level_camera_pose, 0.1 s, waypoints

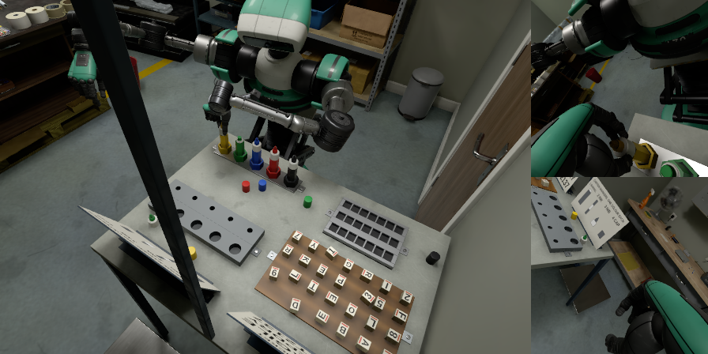R -499 576 830, -1 100 0, 0 0 -100, 17, tips 15 24 124, 15 69 125, 6 43 74, -10 40 66, -22 39 60. L -120 671 816, 0 100 0, 30 0 -95, 20, tips 15 -28 124, 24 -63 125, 7 -64 124, -10 -43 56, -22 -42 51. Base. Camera 1639, 2 75 67, 100 -3 0
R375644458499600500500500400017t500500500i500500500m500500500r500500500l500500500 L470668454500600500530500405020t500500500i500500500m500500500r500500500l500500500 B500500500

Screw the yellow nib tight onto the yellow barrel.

R375644457500600500499500400017 L470668454500600499463499407006t501483495i498508498m500508497l501501501 B500501500
